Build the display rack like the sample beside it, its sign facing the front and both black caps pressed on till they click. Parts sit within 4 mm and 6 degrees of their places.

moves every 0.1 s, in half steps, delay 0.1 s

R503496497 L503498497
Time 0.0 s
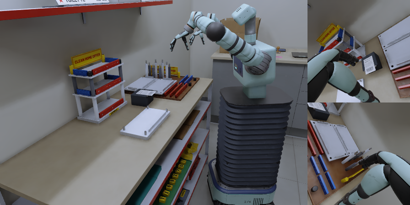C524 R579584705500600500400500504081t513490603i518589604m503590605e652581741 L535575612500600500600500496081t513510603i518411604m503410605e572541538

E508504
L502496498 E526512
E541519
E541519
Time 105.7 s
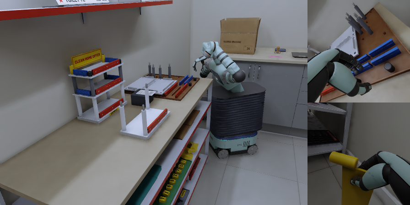C524 R578799841500584446401493489000t513534604i518545605m503545605e636706895 L580631688499600500599501489031t513482604i518439605m503438606e645634645

R535528473494500504500t505541469i497466474m502480486
R533528473494500502500
R533530475494500502500
R535530475494500502500
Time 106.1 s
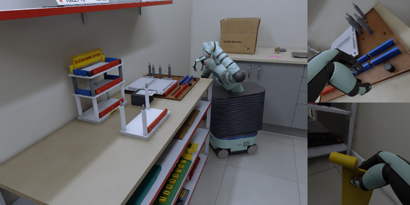C524 R585806835498581441401490490000t513534604i518545605m503545605e638713890 L580631688499600500599501489031t513482604i518439605m503438606e645634645

R533526477494500502500e497524476
R525520481494502502500
R516512489
R508504496500500500500
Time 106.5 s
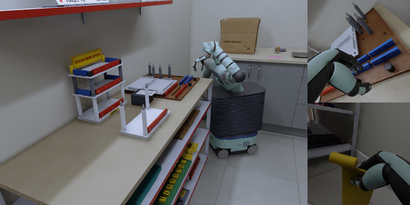C524 R591812830496578437401488491000t512534604i518545605m503545605e638718885 L580631688499600500599501489031t513482604i518439605m503438606e645634645

hold
hold
R502504496498500500500
R502510492
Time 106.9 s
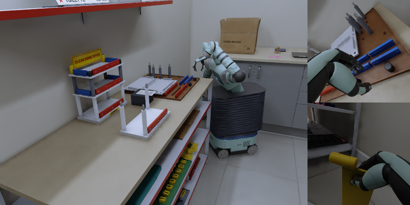C524 R592813829496578437401488491000t512534604i518545605m503545605e639718884 L580631688499600500599501489031t513482604i518439605m503438606e645634645

R500510490498500500500
R500510490498500498500
R502510490496500498500
R502510490
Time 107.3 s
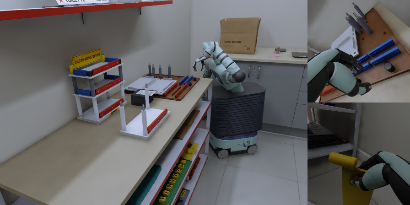C524 R593816827497577436401489491000t512534604i518545605m503545605e637721881 L580631688499600501599501489031t513482604i518439605m503438606e645634645

hold
hold
hold
R500498496
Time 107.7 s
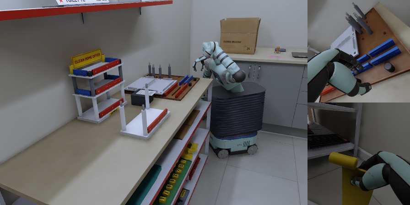C524 R593818826497576435401489492000t512534604i518545605m503545605e636722879 L580631688499600501599501489031t513482604i518439605m503438606e645634645

R500498492
R502498490
R502498490
R502498490
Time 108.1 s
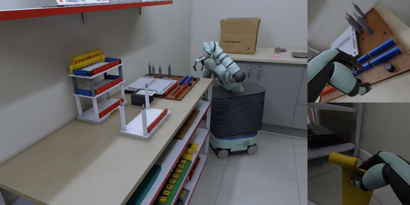C524 R593818824497576435401489492000t512534604i518545605m503545605e637723879 L580631688499600501599501489031t513482604i518439605m503438606e645634645

R502496490
R502496490
R502498490
R502498492
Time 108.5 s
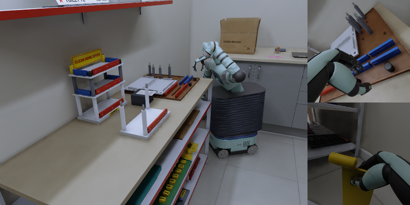C524 R593818822497576435401489491000t512534604i518545605m503545605e637723878 L580631688499600501599501489031t513482604i518439605m503438606e645634645

R500496492
hold
hold
hold
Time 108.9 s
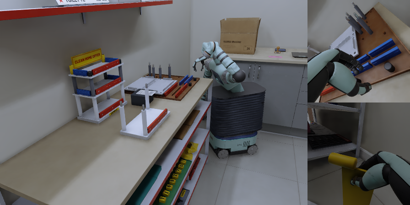C524 R593818820497576435401489492000t512534604i518545605m503545605e638724877 L580631688499600501599501489031t513482604i518439605m503438606e645634645

R502496496
R502496492
R502498490
R502496490t507541470
